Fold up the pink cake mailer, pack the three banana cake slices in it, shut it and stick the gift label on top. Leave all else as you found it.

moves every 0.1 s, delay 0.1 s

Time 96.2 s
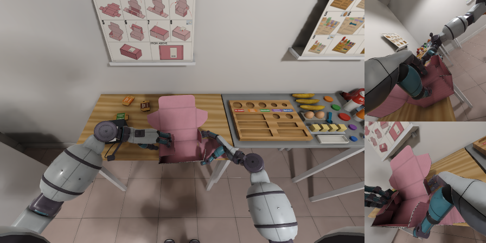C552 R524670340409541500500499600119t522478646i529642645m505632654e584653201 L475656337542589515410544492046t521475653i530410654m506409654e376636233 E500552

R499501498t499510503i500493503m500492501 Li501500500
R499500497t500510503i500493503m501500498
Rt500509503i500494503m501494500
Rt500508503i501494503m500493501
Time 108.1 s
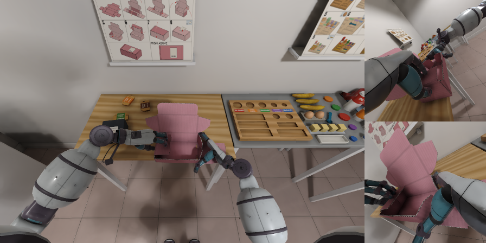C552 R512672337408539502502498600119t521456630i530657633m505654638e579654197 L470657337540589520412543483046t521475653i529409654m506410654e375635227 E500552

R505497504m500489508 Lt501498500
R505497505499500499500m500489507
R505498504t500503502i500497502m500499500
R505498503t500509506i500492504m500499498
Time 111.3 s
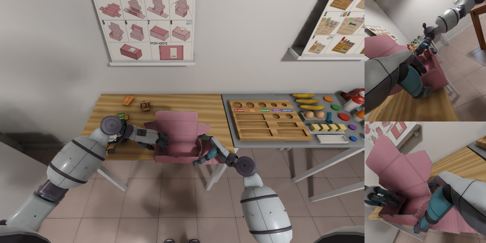C552 R516670338409541503503499600119t521484651i530636651m506627655e582653198 L470667340528596506404528500036t522472653i530416654m506415654e375633244 E500552

Rt500511503i500489504m500497500 L503509505497502515500t499493499i499504499m500502500
Rt500507502i500492503m500497500 L502508504497502514500t499492499i500504499m500502500
Rt500505501i500492502m500498500 L501506503498502509500t499492499i500504500m500502500
Rt500504501i500492503m500499500 L501503502t499491499i500504500m500502500
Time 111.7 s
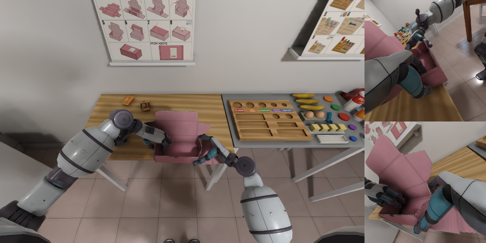C552 R516670338409541503503500600119t521484651i530637651m506628655e582653198 L470670342507600501400507502031t522469653i530419654m506416654e376631256 E500552

Rt500504501i500493503 L501501501500500501500t499490498i500505499m500503499
Rt499507502i500491503 Lt499489498i500505499m500503500
Rt499508502i500491503m500499500 Lt499488498i500506499m500503500
Rt499509502i500490503 Lt499491498i500504499
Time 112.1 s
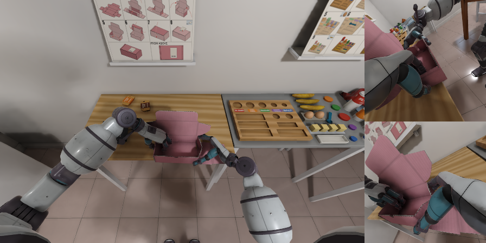C552 R516670338409541503504499600119t521483650i530636651m506627655e582653198 L470670342503600500400503502026t522467653i530422654m506420653e377630258 E500552

Rm500498500 Lt498494499i500501500m500499500
Lt498497499i500499500
Lt498498500i500498501
Lt498499500m500499501
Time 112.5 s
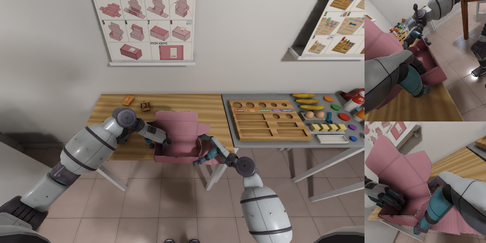C552 R516670338409541504504499600119t521483650i530636651m506627655e581653198 L470670342503600500400503502026t522468653i530422654m506420653e377630258 E500552

L501501501i500498501m500499501
Lt499499500i500499500
Lt500493499i500503499m500501500
Lt501484496i500509497m500504498
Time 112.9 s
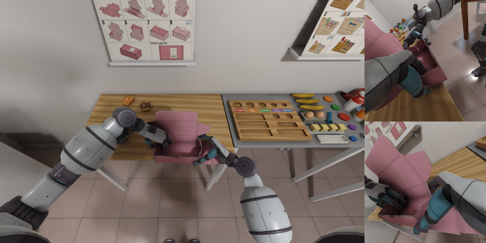C552 R516670338409541504504499600119t521483650i530636651m506627655e581653197 L470670342503600500400503502030t521470653i530420655m506419654e377630257 E500552

Rt499508502i500491503 Lt501476493i500513495m500506497
Lt501476493m500505498
Rm500499500 Lt501476493i499510497m500505499
Rt500508502 Lt501477493i499508498
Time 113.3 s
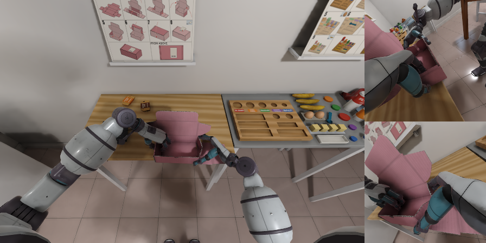C552 R517670338409541504504499600119t521483650i530636651m506627655e582653198 L470671342503600500400503502018t521464652i530427652m506424652e377630257 E500552

Lt501477493i499510498m500503500
Lt502476492i500510497m500503499
Lm500503499
hold
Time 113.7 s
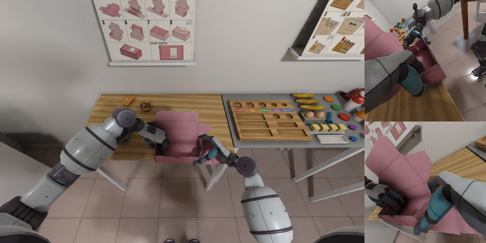C552 R517670338409541504504500600119t521483650i529636651m506627655e582653198 L470671342503600500400503502014t521462652i529429653m506427652e377630257 E500552

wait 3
Lt501477493
Lm500503499
hold
hold
Lt501477492
hold
Li500508497
hold
hold
L503500500500500504500m501503498
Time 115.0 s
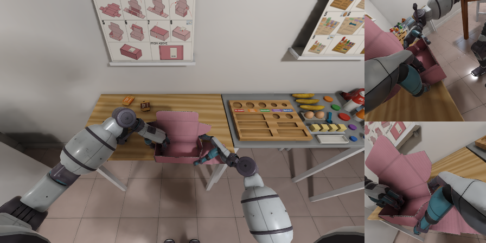C552 R517670338409541504504500600119t521483650i529636651m506627655e582653198 L469671342503600500400503502013t521462652i530429653m506428652e377630257 E500552

L502501500500500508500
L502502500501500511500
L501502500501500512500
L500503500500501512500m500503499
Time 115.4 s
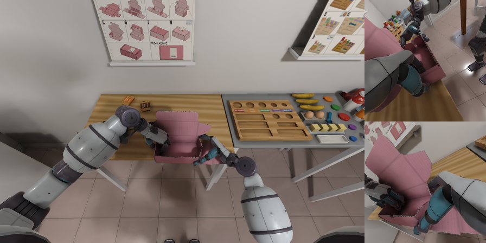C552 R517670338409541503504500600119t521483650i529636651m506627655e582653198 L469671342492600500400492502011t521460652i530429652m507428651e377629260 E500552

L499504501500501511500t501477493i499510498m500505499
L499503501500500507500m500505499
hold
hold
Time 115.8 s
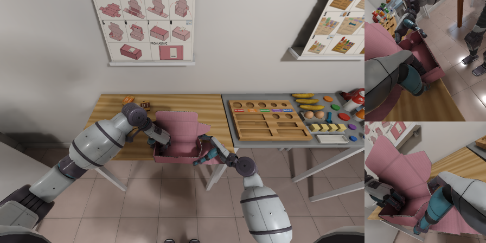C552 R516670339409541503504499600119t521483650i530636651m506627655e581653198 L468671342480598500402480502009t521459652i530431653m506430651e379629265 E500552

hold
R497502500t500504501i500496502
R497503500t501500500i500501500m499500500
Rt500499500m500501500
R498504500t499499499i500501499m500501500
Rt499499499i500501499m500501500
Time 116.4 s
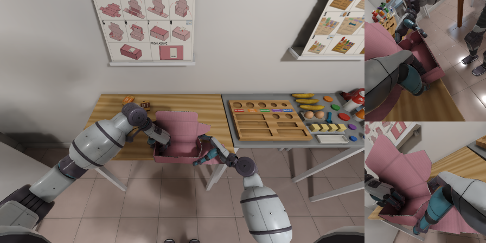C552 R516670338409541503503499600119t522481650i530638650m506628654e582653198 L468672342480598500402480502008t521459652i529431653m506430651e379629265 E500552

R500503500i500502499m500501500
R505501500t500495497i500505497m500505498
R512500499t500492496i500505497m500512494 Li500508497m500505498
R520498498t501491495i500506495m500512493
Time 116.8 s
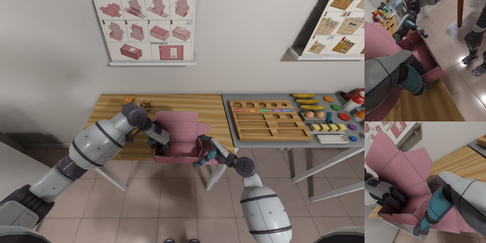C552 R517671338409541502502500600119t521480648i530640649m506630654e582653198 L468671342480598500402480502007t521458652i529431653m506430651e379629265 E500552

R524496497t503490494i500507494m500511492
R526495497t500490494i500508493m500511492
R525495497t498494496i500505495m500509494
R516497498t498498498
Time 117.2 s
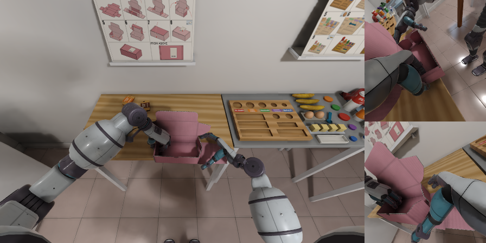C552 R525670337409541502502500600119t523467641i530648642m506645644e588651196 L468672342480598500402480502007t521458652i530431653m506430651e379629265 E500552

hold
hold
hold
R500500501e505499501
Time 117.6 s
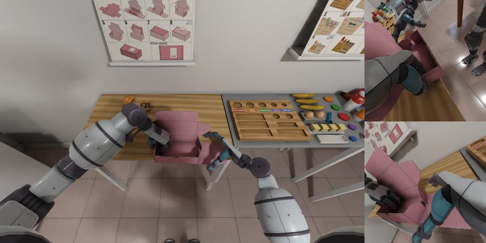C552 R530669336409541502502500600119t521465639i530650639m506651641e591650196 L468672342480598500402480502007t521458652i530431653m506430651e379629265 E500552

Re520494503
Re534488505
Re539485506 L500503501
Re538484508
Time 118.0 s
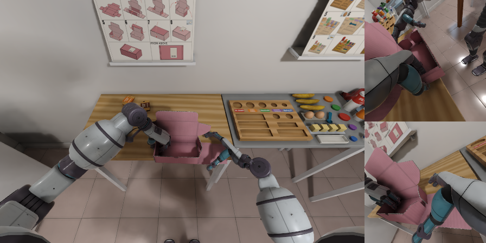C552 R529669336409541502502500600119t521465639i530650639m506651641e598648197 L468671342480598500402480502007t521458652i530431653m506430651e379629265 E500552

Re537483509 Lt500479492i500507497m500505497
Re536482511
Re535482512
Re533481513
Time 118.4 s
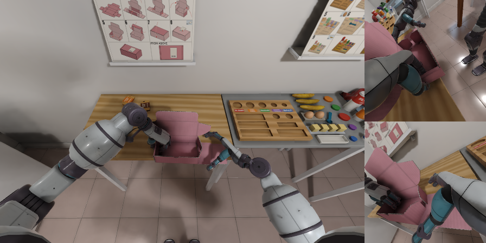C552 R529669336409541502502500600119t521465639i530650639m506651641e613641201 L468672342480598500402480502007t521457652i530431653m506430651e379629265 E500552

Re532481514
Re530480516
Re529480517 Lt500483494i500506498
Re527480518 Lt500482494
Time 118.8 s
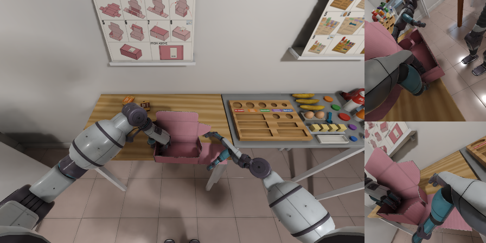C552 R529669336409541502502500600119t521465639i530650639m506651641e626633206 L468672342480598500402480502006t521457651i530431653m506430651e379629265 E500552

Re525480518 Lt500481493i500507498m500506497
R501500501e523481518 Lt500479493i499509498m500508497
Re521481519
Re519482518
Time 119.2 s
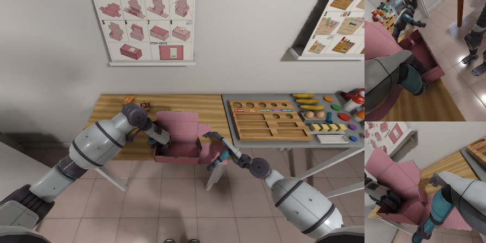C552 R530669336409541502502500600119t521465639i530650639m506651641e637625214 L468672342480598500402480502006t521457652i530431653m506430651e379629265 E500552

Re517482518
R499500500e515484517
Re513486515
Re511487513
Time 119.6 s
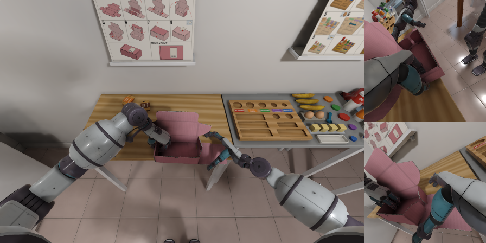C552 R530669336409541502502500600119t521465639i530650639m506651641e644618221 L468672342480598500402480502005t520457652i529432653m505431651e379629265 E500552

Rm500499500e509488512
R501494493503500497500t500504502i500496503m500495503 L499503500500500496500
R502486479506500493500t500508505i500493506m500492506 L498503500500501490500
R504479469509499490500t500511507i500490508m500490508e539435529 L496502500500501485500
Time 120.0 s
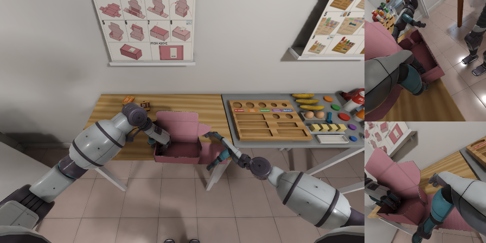C552 R529669335409542503502499600119t521466640i530650640m506649642e649611226 L468672342482598500402482502005t520457652i529432653m505431651e379629265 E500552

R507477465510499489500i500489508m500489508 L495503500500500483500
R504479463509499489500i500489507m500489507 L496503498500498486500t501479492i500511496m501510495
R503478464509499489500t500503501i500489506m500489505 L497503495500496493500
R500478465510499489500t500504502i500489505m500489503 L498503496
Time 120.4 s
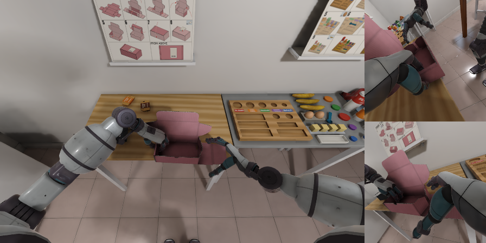C552 R532661322416554509501485599119t521477647i530637650m506636652e662588234 L468672342502600500400502502004t520455651i529431654m505430652e375629257 E500552

R495478466510499490500t500507504i500489503m500489501 L499503498500498500500
R486479469509499490500t500509504i500489501m500489500
R476481474509499490500t500510504i500490500m500490500
R468485480510499489500t500510503i500491500m500490500 Lt501481494m501512494
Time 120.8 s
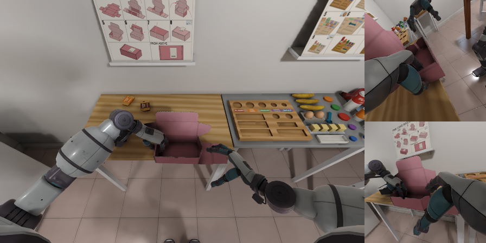C552 R531652309426565517498472596117t521484651i530622655m506621654e666578233 L467672341503600500400504499004t520454651i530431654m505430652e374629255 E500552

R462490486510499489500t500509502i500490500m500490500
R459493491509499489500t500508501i500490500m500489500
R458496494509499489500t500508500i500490500m500489500
R458499496510500489500t500509500i500490500m500489500
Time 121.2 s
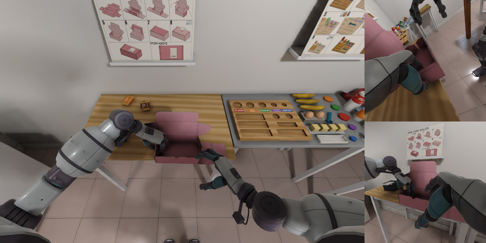C552 R517648303436572526492460591092t521496654i530609655m506608654e661589236 L467671341503600500400503499004t520454651i530431654m505430652e374629255 E500552

R457501498510500489500t500509500i500489500m500489500
R457503500510500489500t500509500i500489500m500489500
R457505501509499489500t500509500i500489500m500489500
R458506502509499489500t500509500i500489500m500490500
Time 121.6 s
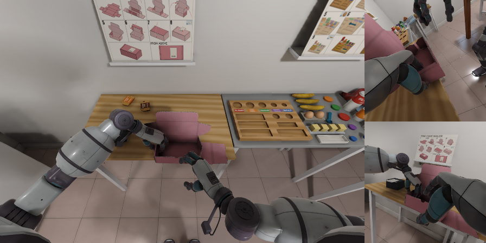C552 R501648302448577537485449585067t521507654i530595655m506594654e647611243 L467671341503600500400503499004t520454651i530431654m505430652e374629255 E500552

R459506503510500489500t500510500i500494500m500495500
R459506505510500489500t500510500i500495500m500496500
R460507510510500489500t500511500m500498500e453537510
R464507517509499489500t500511500e456530512
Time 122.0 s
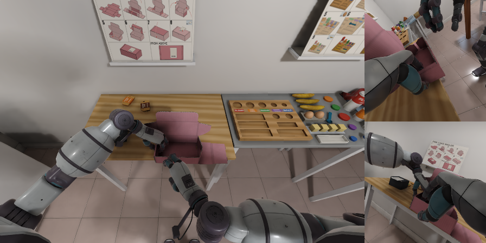C552 R484651304460579547476441577045t521519654i530585655m506585655e629629249 L467671341503600500400503499004t520454651i530431654m505430652e374629255 E500552

R469508523509500489500t500506500e461522517 Lt502482494m501513493
R473507530507500492500t500506500e468514523
R476506534t500504499i500498499m500499500e473508525
R483505526t500504499i500500499m500501500
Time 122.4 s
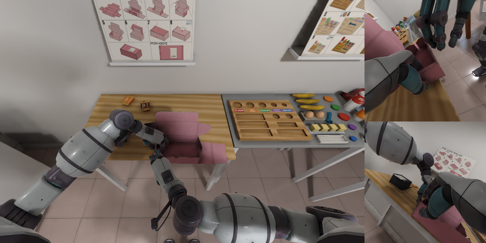C552 R472654313471577557467436569034t521529654i530583655m506583654e612639255 L468671341503600500400503499004t520454652i530431654m505430652e374629255 E500552

R492502514i500501500m500501500
R499500503t500501500
hold
hold
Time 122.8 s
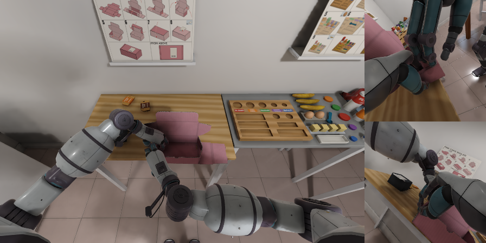C552 R467655320472577557466436569031t521532653i530584655m506584655e607640260 L468671341503600500400503499004t520454652i530431654m505430652e374629255 E500552

hold
R499503501 Lt501484494i500510496
R499506501501501500500 L499504499t501487496i500509497m501511495
R499508501501502500500 Lt501489497i500507498m501509496
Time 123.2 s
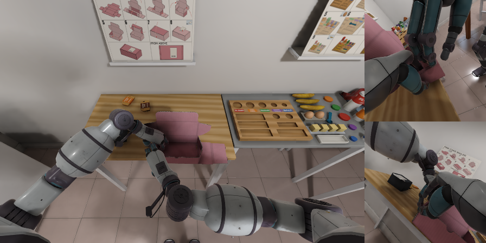C552 R467655320471577557466436569030t521533653i530584655m506584655e607640260 L467671341503600500400503499004t520454651i530431654m505430652e374629255 E500552

R500508501500502500500 L499505499t501490497m501508496
R500508502 Lt500491498i500506498
R500509501 Lt500492498m501507497
R499510500
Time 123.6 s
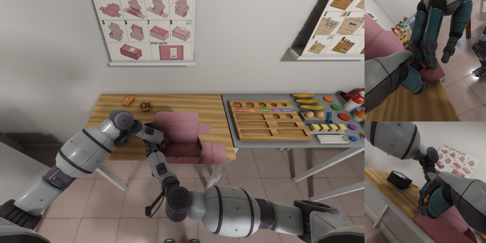C552 R467659321473576558468436569030t521533653i530584655m506584655e606641259 L468671341504600500400504499004t520455652i530431654m505430652e374629255 E500552

R499511500 Lt501492498i499505498
R500513500m500498500
R500515501 Lt501492498m500506498
Rm500494500
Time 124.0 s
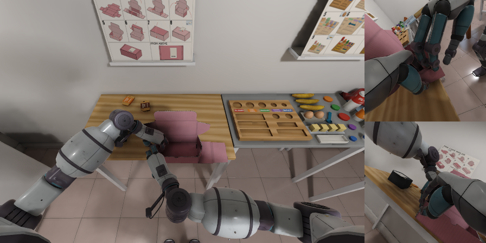C552 R467661320472575560468434568033t521533653i530584655m506589654e606641258 L467672341504600501400504499005t520456652i530431654m506430652e374629255 E500552

Rm500492500
R500510504m500490500
Rm500489500
Rm500488500 Lt501494499i500504499m501504498
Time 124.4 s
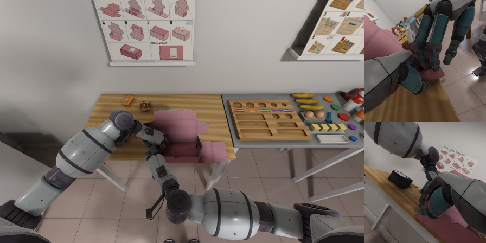C552 R467661320472575561468433567033t521533653i530584655m506589655e606641257 L467672341504600501400504499005t519456652i529431654m505430653e374629255 E500552

R501512504m500487499 Lt500498499i500501499m500502499
Rm500487499 Lt500501500i500499500m500499500
Rm500486498
Rm501485498 Li500499500m500499500
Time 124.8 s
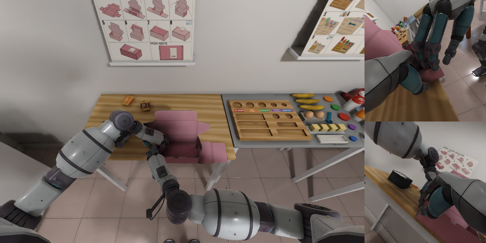C552 R467661320472574561468433567033t521533653i530584655m505588656e606641257 L467672341503600500400503499008t519457652i529430654m505429653e374630255 E500552

Rm501485497 Lt501501500i500499500m500499500
R500513504m501484497 Lt501503500i500497500m500497500
Lt501508500i500491500m500492500
Rm501483496 Lm500492501
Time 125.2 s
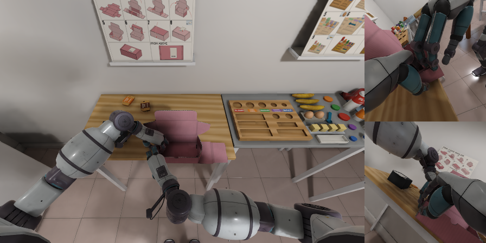C552 R467661320472574561468433567032t521533653i530584655m506587655e606641257 L467673341503600500400503499012t520459652i529427654m505426653e374630255 E500552

Lt501504500
Rm501482496 Lt501501501i500497501
R500513503m501482495 L500500503
hold
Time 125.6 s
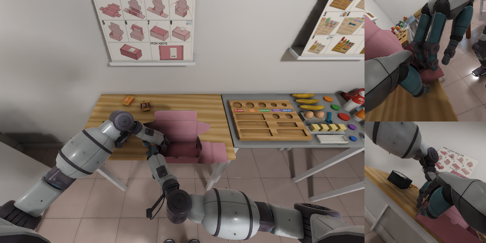C552 R467661320472574561468433567032t521533653i530584655m506586655e606641257 L467673341503600500400503499026t521465653i530419655m505419654e374630255 E500552

Rm500481495 Lt501500500
Rm500481495 L500501502
Rm500481495
Rm501481495
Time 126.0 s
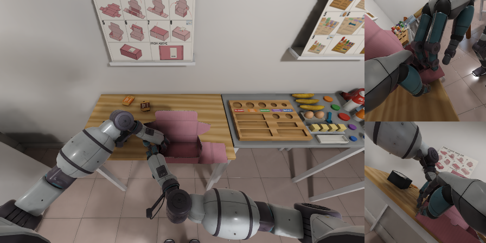C552 R467661321472574561468433567031t521533653i530584655m505586655e606641257 L467672341503600500400503499026t521465653i530419655m505419654e374630255 E500552

R501507501m501480495 L499500501t500503500i500497500m501496501
R502496498 L499498501t500507500i500494500m501493501
R508487488m501482494 L499497501t500510500i500491499m500490500
R518480473m501487495 L500497501t500511500i500490499m500488500
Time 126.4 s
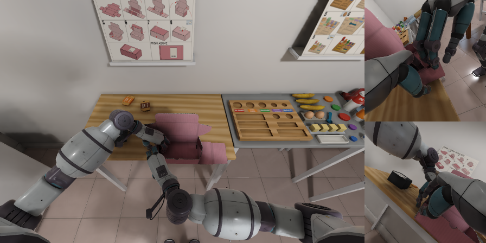C552 R468659319472575560468434568025t521533653i530584655m506573653e607641257 L467672341504600500400504499034t521470653i530414655m506416654e374629255 E500552

R529479467496500502500m500505501 L501495500t500511500i500489500m500487500
R538485472494499505500m500514504 L501495499t500511500i500489500m500489500
R543493485490499509500m499515504 L501497499t500511500i500489500m500489500
R545499495487498512500 L500498500t500511500i500489500m500490500
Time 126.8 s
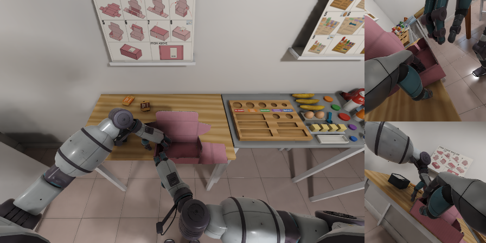C552 R480652308469578555470437572027t521533653i530584655m506577653e618636251 L467670341504600501400504499063t521483653i530400654m506400654e374629256 E500552

R545502502486498513500 L501498500t500511500i500489500m500490500
R546503504486498513500 L503499500500501502500t500511500i500489500m500490500
R546504504486498513500 L506500498500501504500t500511500i500490500m500489500
R546504504486497513500 L506500498500501505500t500511500i500490500m500489500
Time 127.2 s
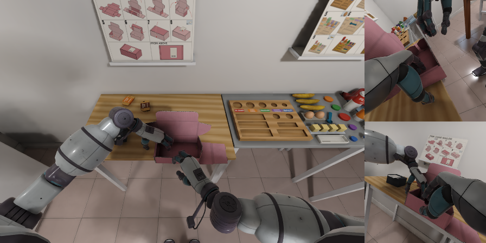C552 R498652307453580538478448582030t521533653i530584655m505583654e640618245 L468669341502600501400502500091t521497653i530386655m506386654e374629256 E500552

R546505505486497514500 L506501498499501505500t501510500i500490500m500489500
R545505505486498514500 L506501499500501505500t500510499i500490499m500489500
R545505504486498513500 L506500499500501504500t500507498
R545505505487498513500 L506499499500501504500t500504499
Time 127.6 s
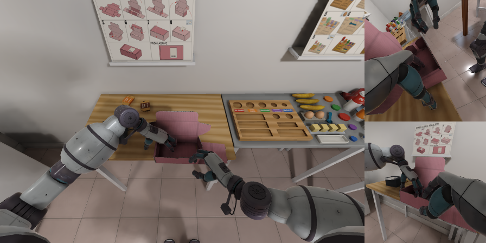C552 R515653308437575521484461591030t521533653i530584655m505583654e657596239 L470669340495600501400495501119t521511653i530372654m506372655e376629259 E500552

R541506506487498513500 L505502499500501503500i500499500
R536508509488498512500 L503507499
R531508512489498511500e505491482 L501511499
R523509515490498509500 L500510500
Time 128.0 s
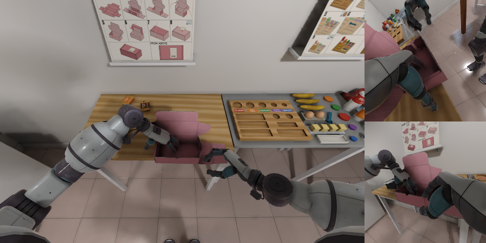C552 R530655311425565506486475596030t521533653i530584655m505583654e665582232 L472670340492600501400492502119t521514652i530371654m506370654e378629262 E500552

R514511518491498508500 L500510499
R510512520492499507500 L499509499
R509514522491500508500 L499511499
R504514531490499510500
